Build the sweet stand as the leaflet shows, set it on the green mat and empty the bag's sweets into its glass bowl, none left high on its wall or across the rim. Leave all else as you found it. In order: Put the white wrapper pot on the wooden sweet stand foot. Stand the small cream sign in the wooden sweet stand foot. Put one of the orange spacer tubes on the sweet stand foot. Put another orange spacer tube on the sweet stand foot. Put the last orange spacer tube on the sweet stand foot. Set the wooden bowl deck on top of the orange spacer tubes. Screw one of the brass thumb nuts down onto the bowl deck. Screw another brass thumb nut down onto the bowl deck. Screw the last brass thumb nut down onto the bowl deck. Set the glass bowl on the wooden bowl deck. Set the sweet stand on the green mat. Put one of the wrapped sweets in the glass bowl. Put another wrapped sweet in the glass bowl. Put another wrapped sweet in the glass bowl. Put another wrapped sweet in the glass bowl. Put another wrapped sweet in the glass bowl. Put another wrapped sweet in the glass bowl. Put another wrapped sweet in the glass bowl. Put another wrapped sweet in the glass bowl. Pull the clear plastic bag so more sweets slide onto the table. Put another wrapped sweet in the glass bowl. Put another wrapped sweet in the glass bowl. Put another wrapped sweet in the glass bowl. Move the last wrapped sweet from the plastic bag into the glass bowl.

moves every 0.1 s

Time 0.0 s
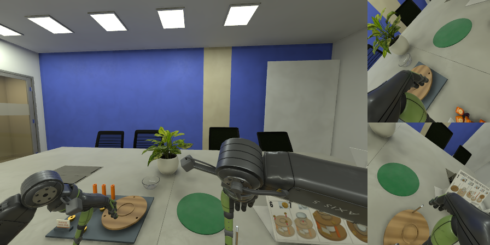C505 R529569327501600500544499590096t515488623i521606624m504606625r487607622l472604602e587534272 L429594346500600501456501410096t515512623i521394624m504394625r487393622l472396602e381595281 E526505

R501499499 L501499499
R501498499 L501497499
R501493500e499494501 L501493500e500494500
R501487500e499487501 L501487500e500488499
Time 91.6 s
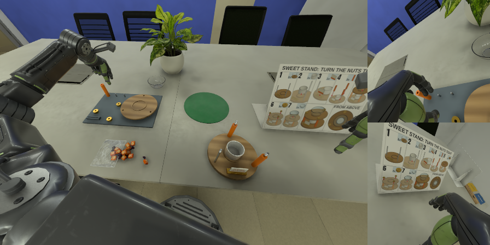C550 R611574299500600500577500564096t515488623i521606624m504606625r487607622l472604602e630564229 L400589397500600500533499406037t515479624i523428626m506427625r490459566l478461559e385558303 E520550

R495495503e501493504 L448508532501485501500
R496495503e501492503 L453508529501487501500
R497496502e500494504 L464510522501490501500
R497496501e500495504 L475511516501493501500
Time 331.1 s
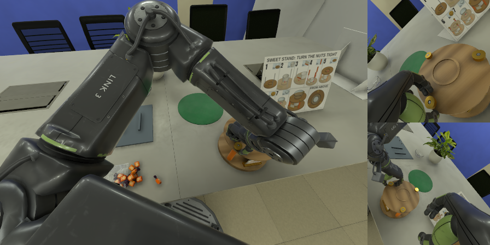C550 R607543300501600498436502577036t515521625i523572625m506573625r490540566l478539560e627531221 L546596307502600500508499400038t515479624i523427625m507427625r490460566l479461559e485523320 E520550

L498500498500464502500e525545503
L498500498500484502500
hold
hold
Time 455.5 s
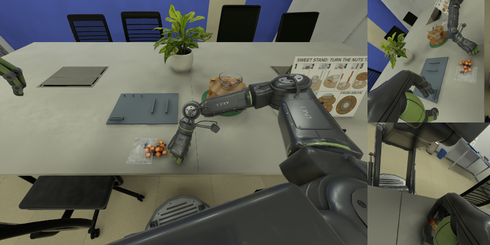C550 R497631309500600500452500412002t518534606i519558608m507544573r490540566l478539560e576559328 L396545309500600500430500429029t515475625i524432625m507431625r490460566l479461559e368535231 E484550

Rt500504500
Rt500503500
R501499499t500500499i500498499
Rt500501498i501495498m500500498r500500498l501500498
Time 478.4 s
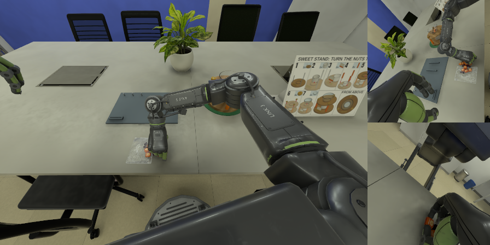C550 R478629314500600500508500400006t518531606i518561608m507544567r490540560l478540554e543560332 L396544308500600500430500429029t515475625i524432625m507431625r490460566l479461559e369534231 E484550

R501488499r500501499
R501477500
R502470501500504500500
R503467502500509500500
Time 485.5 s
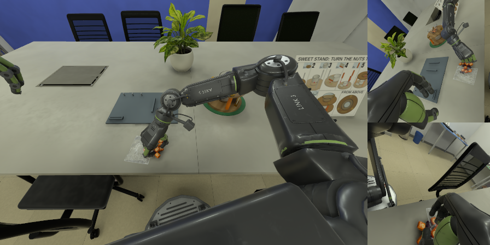C550 R472617309500600500428500430015t518526606i517568608m507544574r490540566l479539560e560548331 L396544308500600500430500429029t515475625i524432625m507431625r490460566l479461559e369534231 E484550

R498519496500494501500
R500508499
hold
hold
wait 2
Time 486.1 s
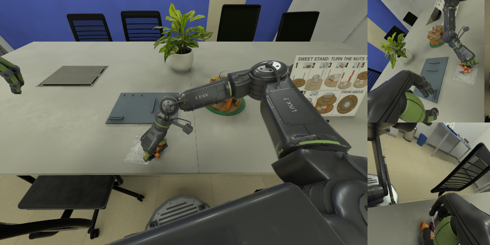C550 R472621309500600500431500428015t518526606i517568608m507544574r490540566l479539560e558552332 L396544308500600500430500429029t515475625i524432625m507431625r490460566l479461559e369534231 E484550

R502499500
R503498501
hold
hold
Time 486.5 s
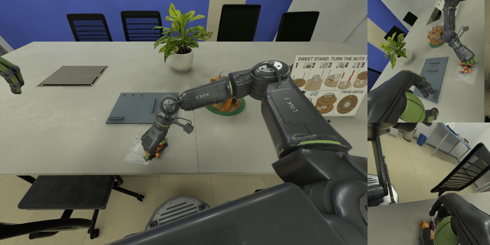C550 R472620309500600500431500428015t518526606i517568608m507544574r490540566l479539560e559552332 L396544308500600500430500429029t515475625i524432625m507431625r490460566l479461559e369534231 E484550

hold
R508507494500494500500t499498501i499502500
R514514490500488500500
R513519491500491500500
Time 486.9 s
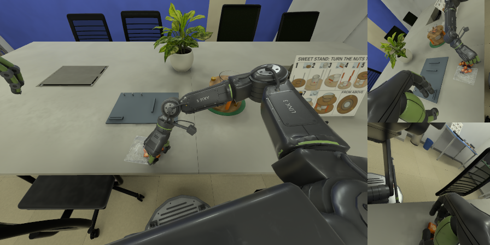C550 R476625307500600500439500421018t517524607i517570608m507544574r490540566l479539560e559554332 L396544309500600500430500429029t515475625i524432625m507431625r490460566l479461559e369534231 E484550

R507519495t500499500
R499513500
R493504505
R491499507
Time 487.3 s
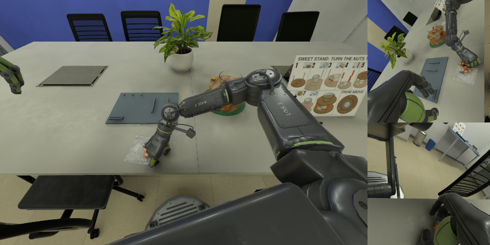C550 R474629308500600500440500420018t517524607i517570608m507544574r490540566l479539560e558558332 L396544308500600500430500429029t515475625i524432625m507431625r490460566l479461559e369534231 E484550

R491499507
R491499507
R492499506
R496499504
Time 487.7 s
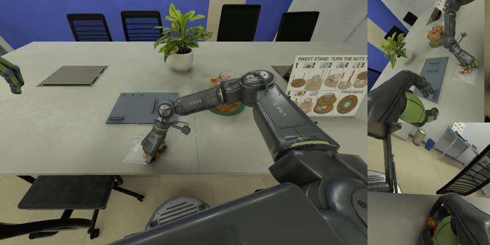C550 R471629310500600500440500420018t517524607i517570608m507544574r490540566l479539560e554559332 L396544308500600500430500429029t515475625i524432625m507431625r490460566l479461559e369534231 E484550

hold
hold
hold
R501499500500492500500t501505500i501495500
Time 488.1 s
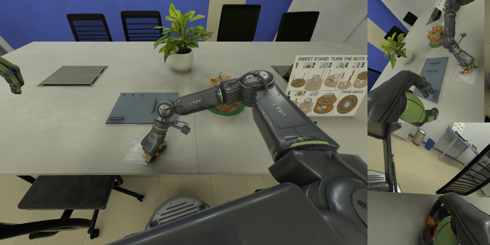C550 R471629311500600500440500420018t517524607i517570608m507544574r490540566l479539560e554559332 L396544308500600500430500429029t515475625i524432625m507431625r490460566l479461559e369534231 E484550

R501500501500485500500
R500500501500489500500i501495500
Rt500502500i501495500
Ri500495500
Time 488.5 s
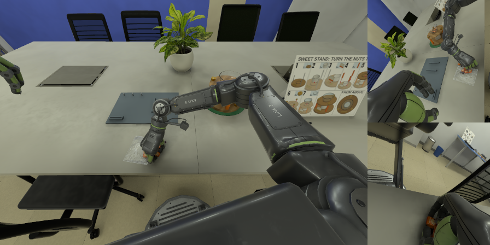C550 R470629311500600500451500413010t518529607i518563608m507544574r490540566l479539560e550560332 L396544308500600500430500429029t515475625i524432625m507431625r490460566l479461559e369534231 E484550

R502499499t499497500i500495500
Ri500495500
Rt500501499i500499499
Rt500505498i500498498m500500497r500500497l500500497
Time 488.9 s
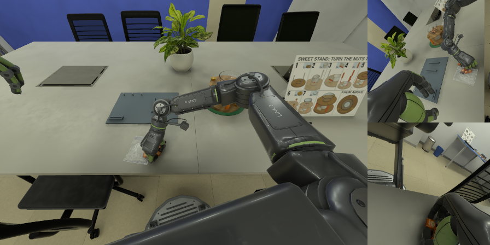C550 R471629311500600500451500413010t517527606i518560608m507544574r490540566l479539560e550560332 L396544308500600500430500429029t515475625i524432625m507431625r490460566l479461559e369534231 E484550

Rl501500497
Rt501504499i501496498m500500497r500500497
Ri501495498m500500497r500500497l501501497
Rt500502500m500500497r500500497
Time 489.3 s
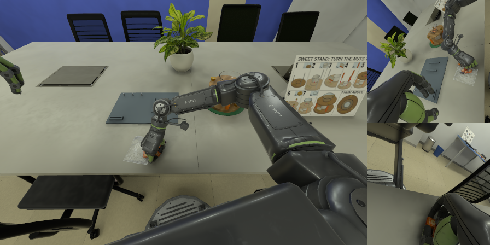C550 R471629311500600500451500413006t518531606i518560608m507544570r490540562l479540556e550560332 L396544308500600500430500429029t515475625i524432625m507431625r490460566l479461559e369534231 E484550

Rm500500497r500500497
Rm500500497r500500497l500500498
R501499500
Rm500500497r500501498l500501498
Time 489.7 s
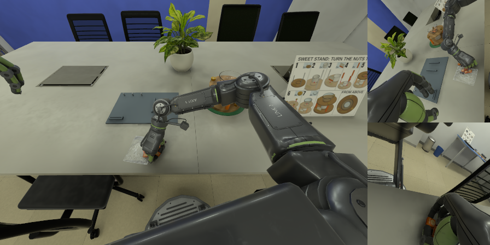C550 R471629311500600500451500413006t518531607i518560608m507544566r491540559l479540553e550560332 L396544308500600500430500429029t515475625i524432625m507431625r490460566l479461559e369534231 E484550

hold
R501498499
R501491499i500496499m500501499r499501499
R501481500m500501500r499502499
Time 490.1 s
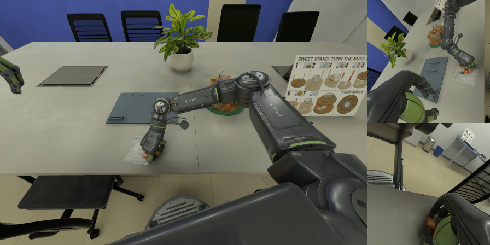C550 R471627311500600500451500413007t518531607i518561608m507544564r490541558l479541552e551559332 L396544308500600500430500429029t515475625i524432625m507431625r490460566l479461559e369534231 E484550

R501473500500502500500r499501500
R502469501500505500500t499501499i501496498m500500501l500500501
R507460506500511500500m500500501r500500501
R514449513500516500500m500499502
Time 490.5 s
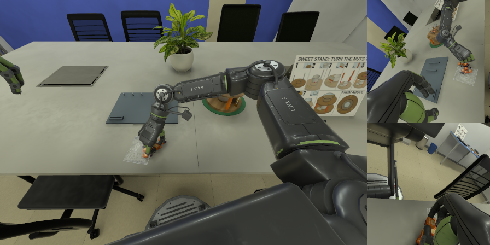C550 R472612313500600500441500419007t517531607i518561608m507545565r490542558l478541553e555551332 L396544308500600500430500429029t515475625i524432625m507431625r490460566l479461559e369534231 E484550

R522446522500520500500r500500501
R530449529500523500500
R536456535500524500500
R540462540500526500500t500500499
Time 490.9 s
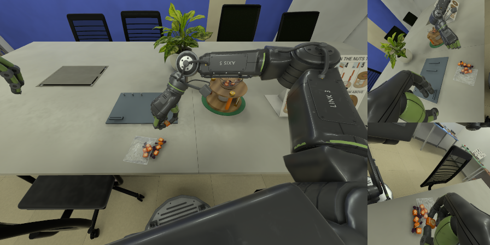C550 R485591326500600500417500444006t517531607i518561608m507544566r490542559l478541553e574539327 L396544308500600500430500429029t515475625i524432625m507431625r490460566l479461559e369534231 E484550

R543468543500527499500
R545473544500528499500
R546479545500528500500
R547482547500528500500e530493479
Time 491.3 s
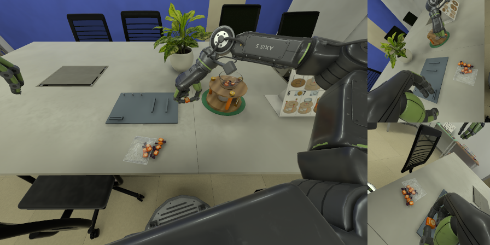C550 R504581346499600500402499482007t517530606i518560608m507544566r490542559l478541553e591536318 L396544308500600500430500429029t515475625i524432625m507431625r490460566l479461559e369534231 E484550

R548486547500529499500e524495482
R548488548500529499500e520500485
R548493548500528499500e516501487
R548496547501528499500
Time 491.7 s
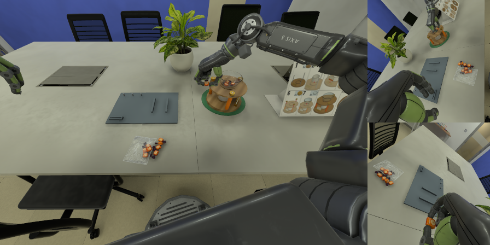C550 R524577367500600499403500525007t518530606i518560608m507544567r490542559l478541553e600535311 L396544309500600500430500429029t515475625i524432625m507431625r490460566l479461559e368534231 E484550

R548498548501527499500
R548501548501526499500
R548507548501526499500
R546512546501524499500
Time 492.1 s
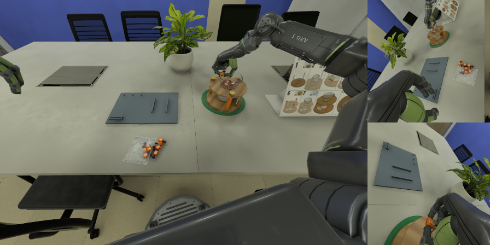C550 R545578388499600499420500560007t518530606i518560608m507544566r490542559l478541553e602536310 L396544309500600500430500429029t515475625i524432625m507431625r490460566l479461559e368534231 E484550

R541517541501521499500
R534522535501517499500
R523523523501513499500
R512522512501509499500
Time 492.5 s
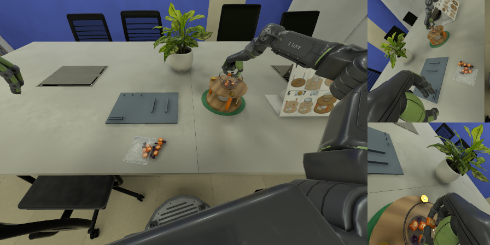C550 R558587401500600500436500577007t518530606i518560608m507544567r490542559l478541553e600539313 L396544308500600500430500429029t515475625i524432625m507431625r490460566l479461559e368534231 E484550

R504514504
R501506501
hold
hold
hold
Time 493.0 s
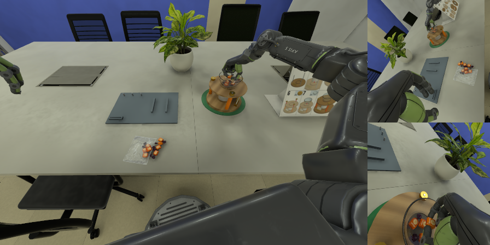C550 R559590402500600500438500578007t518530606i518560608m507544567r490542559l478541553e600541313 L396544308500600500430500429029t515475625i524432625m507431625r490460566l479461559e368534231 E484550

hold
R499498498
R498498498
R499499498500501500500
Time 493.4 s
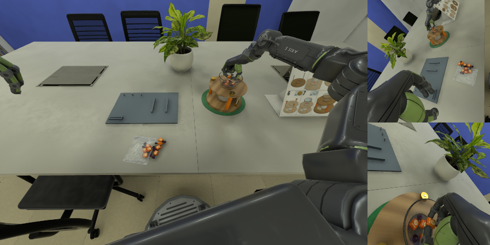C550 R558590401500600500438500578007t518530606i518560608m507544567r490542559l478541553e600541313 L396544308500600500430500429029t515475625i524432625m507431625r490460566l479461559e368534231 E484550

hold
hold
Rt499501500l501499501
Ri500499499l500500501
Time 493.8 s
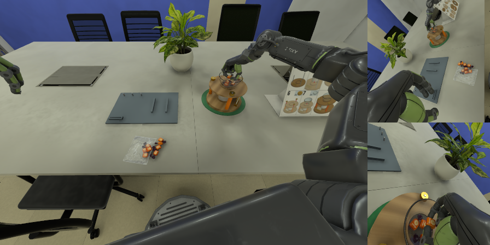C550 R558590401500600500438500579007t517530606i518560608m507544567r490542559l479541554e600541313 L396544308500600500430500429029t515475625i524432625m507431625r490460566l479461559e368534231 E484550

Rt500499500i500501500l500501500
Rt500497500i500503500l500501499
Rt500495500i500504500
Rt500495500i500504500
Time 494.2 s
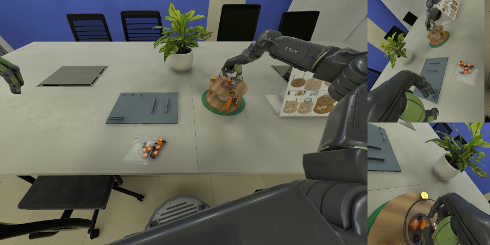C550 R558590401500600500439500579012t517526607i518564608m507544567r490542559l478542553e600541313 L396544308500600500430500429029t515475625i524432625m507431625r490460566l479461559e368534231 E484550

Rt500499500i499505500m500500503r500500502l500499502
Rm500500505r500499505l500498503
R500498499m500500506l500499503
R500490499r500498503e498494501
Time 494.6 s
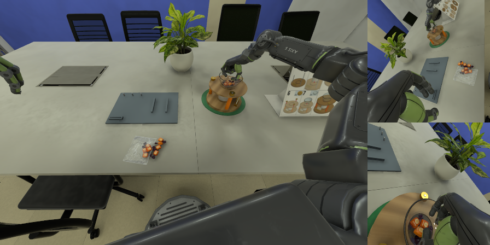C550 R558590401500600500439500579015t517526607i517568608m507543572r490541564l478540556e600541313 L396544308500600500430500429029t515475625i524432625m507431625r490460566l479461559e368534231 E484550

R500480499m500500503r500500502l501500502e497490501
R496477496500498500500r500500502
R490480491500495500500l500500502
R476488481500490500500
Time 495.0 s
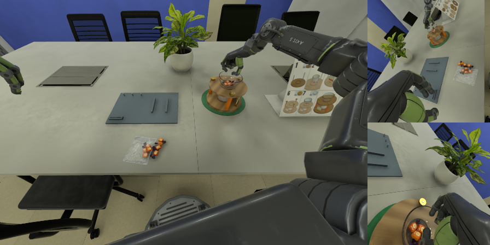C550 R555582399500600500435500576015t517526607i517568608m507543574r490541566l478540558e599537313 L396544308500600500430500429029t515475625i524432625m507431625r490460566l479461559e368534231 E484550

R463499470500484501500l500500501
R454507462500479501500
R451512459500476500500
R449514458500473500500l501499501
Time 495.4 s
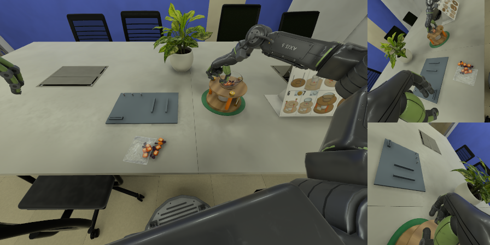C550 R535585383501600501414500551015t517526607i517568608m507543574r490541566l478540559e601538312 L396544308500600500430500429029t515475625i524432625m507431625r490460566l479461559e368534231 E484550

R449517458499471501500e490503509
R449518458499470501500
R450519458499470500500
R450519458500470501500
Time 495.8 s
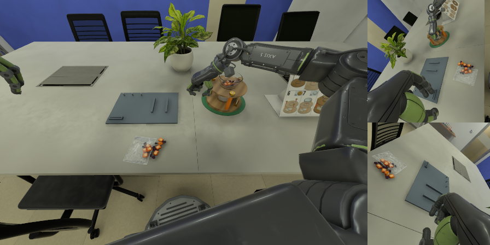C550 R513593365501600500400501509015t517526607i517568608m507543574r490540566l479539560e595540316 L396544308500600500430500429029t515475625i524432625m507431625r490460566l479461559e368534231 E484550

R450521458500469501500
R451522459499470501500
R451523460499471500500
R451525459500472501500
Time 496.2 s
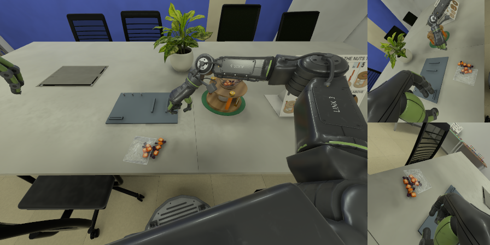C550 R495602350501600500405501470015t517526607i517568608m507543574r490540566l479539560e581544325 L396544308500600500430500429029t515475625i524432625m507431625r490460566l479461559e369534231 E484550

R453526460500473501500
R458526464500477501500
R463525469500481501500
R473524476500485501500
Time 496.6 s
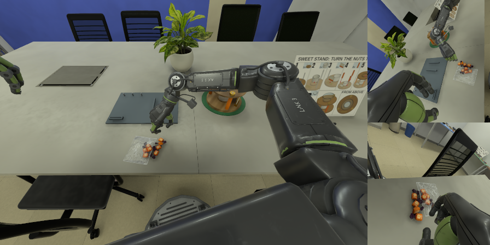C550 R474615333500600500423500436015t517526607i517568608m507543574r490540566l479539560e563551331 L396544308500600500430500429029t515475625i524432625m507431625r490460566l479461559e369534231 E484550

R483522484500489500500
R492514492500494500500
R498505497
hold
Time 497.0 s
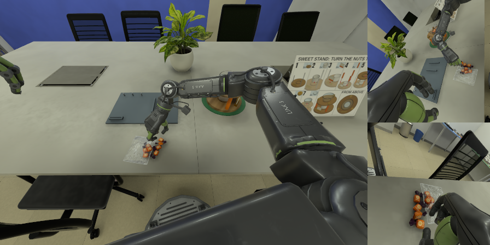C550 R471621330500600500428500430015t517526607i517568608m507543574r490540566l479539560e556556332 L396544308500600500430500429029t515475625i524432625m507431625r490460566l479461559e369534231 E484550

hold
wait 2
R502499500
hold
R502499500
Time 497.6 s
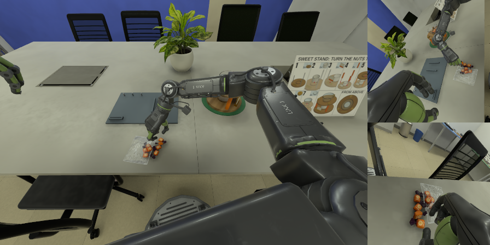C550 R471621331500600500428500431015t517526607i517568608m507543574r490540566l479539560e557556332 L396544308500600500430500429029t515475625i524432625m507431625r490460566l479461559e369534231 E484550

hold
hold
R494501504500496500500t500497500i500502500
R486504509500491500500
R481505511500488500500
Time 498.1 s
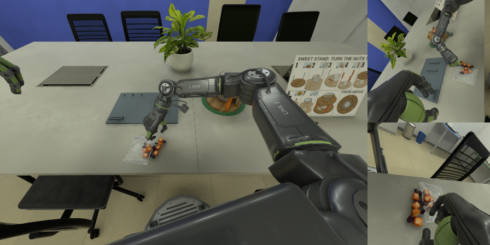C550 R468622333500600500432500426017t517524607i517569608m507543574r490540566l479539560e551557332 L396544308500600500430500429029t515475625i524432625m507431625r490460566l479461559e369534231 E484550

R480505511500486500500
R481507511500487501500
R484510509501490501500
R490513506501495500500
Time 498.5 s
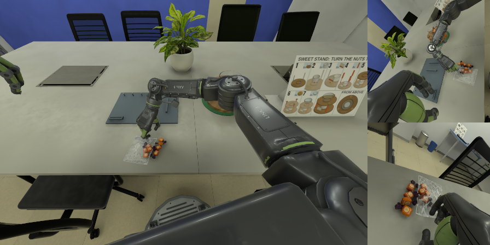C550 R460625337500600500447500415018t517524607i517570608m507543574r490540566l479539560e536562330 L396544308500600500430500429029t515475625i524432625m507431625r490460566l479461559e369534231 E484550

R496514502
R504509497
R511502494
R515499492
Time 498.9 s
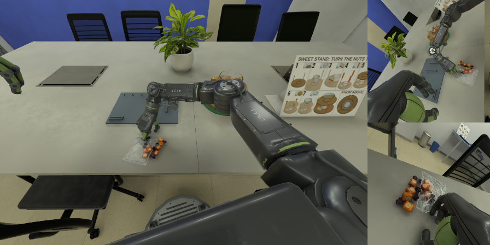C550 R460629337500600500448500415018t517524607i517570608m507543574r490540566l479539560e536564330 L396544308500600500430500429029t515475625i524432625m507431625r490460566l479461559e369534231 E484550

R515499492
R513499492
R513499491i499500500
R514499491
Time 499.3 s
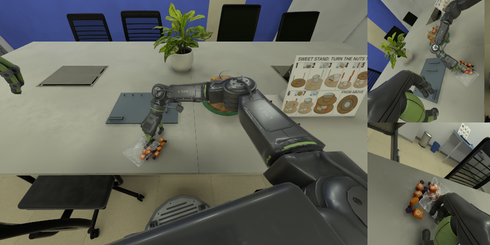C550 R466629334500600500448500415018t517524607i517570608m507543574r490540566l479539560e543563331 L396544308500600500430500429029t515475625i524432625m507431625r490460566l479461559e369534231 E484550

R514499492
R513499492
R512499492
R508499495
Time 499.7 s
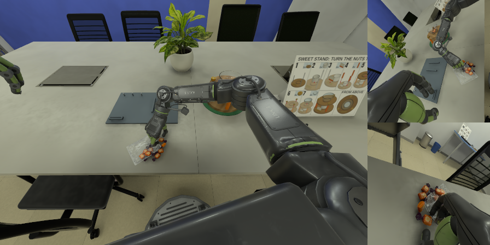C550 R471629330500600500448500415018t517524607i517570608m507543574r490540566l479539560e550562332 L396544308500600500430500429029t515475625i524432625m507431625r490460566l479461559e369534231 E484550

R504499498
hold
hold
R502499499500492500500t500505500i501495500
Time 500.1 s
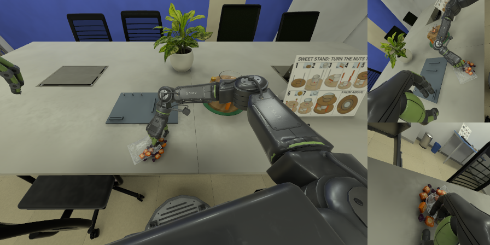C550 R472629330500600500448500415018t517524607i517570608m507543574r490540566l479539560e550562332 L396544308500600500430500429029t515475625i524432625m507431625r490460566l479461559e369534231 E484550

R503500499500485500500
R502500499500489501500i501495500
R501499500500496500500t500502500i500495500
Rt500502500i500495500
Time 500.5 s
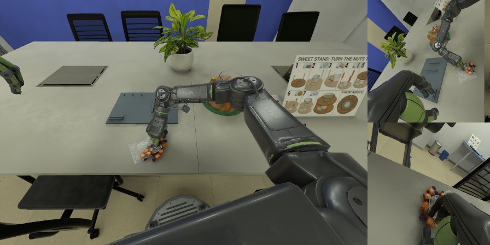C550 R473629330500600500460500408011t517528607i518565608m507543574r490540566l479539560e547563332 L396544308500600500430500429029t515475625i524432625m507431625r490460566l479461559e369534231 E484550

R501499499500500500500i500495500
R501499499t500503500i500495500
Rt500501499i500498499
Rt501503498i501496498m500500497r500500497l500500498
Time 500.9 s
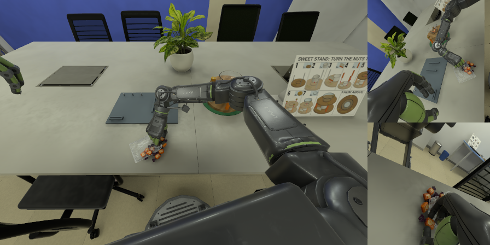C550 R473629330500600500461500408008t517529607i518560609m507543574r490540566l479539560e547563332 L396544308500600500430500429029t515475625i524432625m507431625r490460566l479461559e369534231 E484550

R501498500t501504498i501496498
R501490500m500500497r500500497l501500497
R501480499m500500497r500500497l501500497
R501474499500503500500m500500497
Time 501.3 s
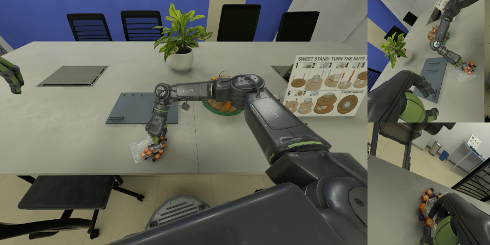C550 R473625330500600500461500408006t518531607i518560608m507544570r490540562l479539557e548561332 L396544308500600500430500429029t515475625i524432625m507431625r490460566l479461559e369534231 E484550

R502470501500506500500
R507461505500512500500m500500498r500501498l500501499
R513451510500517500500e526470499
R521447516500521500500l500501499e534467496
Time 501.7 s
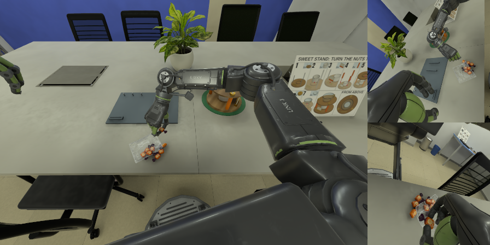C550 R474612331500600500449500414006t518531607i518561608m507544568r490541560l479540555e556551332 L396544308500600500430500429029t515475625i524432625m507431625r490460566l479461559e369534231 E484550

R529449522500524500500
R536454528500526500500
R541460532499528500500
R544466535499529500500
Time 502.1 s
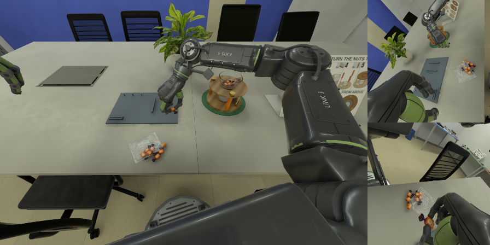C550 R487591342500600500421500438006t518531607i518561608m507544567r490541560l479540554e574540327 L396544308500600500430500429029t515475625i524432625m507431625r490460566l479461559e369534231 E484550

R546471536500530500500
R547477537500530499500
R549481538500530499500
R550485540501530499500
